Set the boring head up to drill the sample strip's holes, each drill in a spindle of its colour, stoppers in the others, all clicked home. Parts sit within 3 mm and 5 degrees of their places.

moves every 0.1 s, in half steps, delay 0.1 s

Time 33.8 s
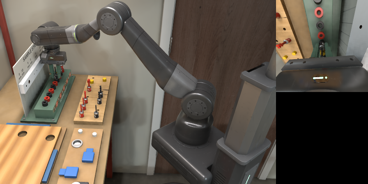C534 R407669524500600500400500500018e483577481

hold
R504498499
hold
R504496501
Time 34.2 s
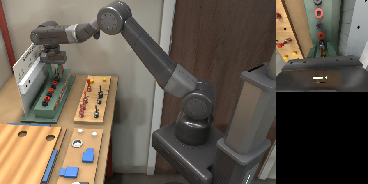C534 R407668524500600500400500500035e483577481

R504480501
R504460501
R502434498
R506418501
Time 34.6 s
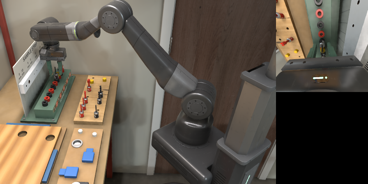C534 R407663524500600500400500500035e484575480

R529432509
R551460521
R566506527
R574542531
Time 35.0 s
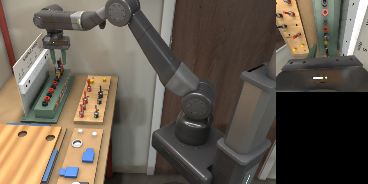C534 R414651527500600500400500500035e490568480

R576558531
R574558531
R574560529
R574560529
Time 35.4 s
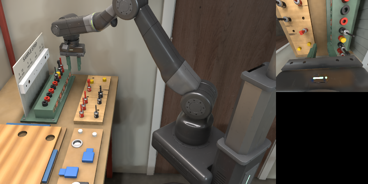C534 R430664534500600500400500500035e496564484

R572556528
R565550525
R547536520
R530522513
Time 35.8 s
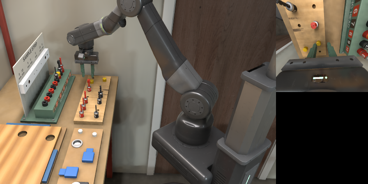C534 R444676539500600500400500500035e500563488

R515510505
R506502499
hold
hold
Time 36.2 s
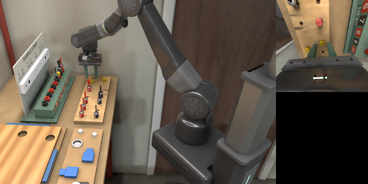C534 R447678540500600500400500500035e501563490

R502514500
R502528500
R502528500
R502520498
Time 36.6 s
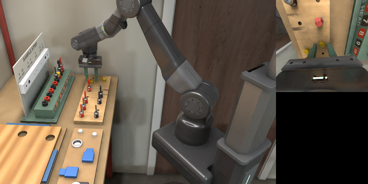C534 R447681541500600500400500500035e499564491

R502510498
R502502498
hold
R502498500500500500464
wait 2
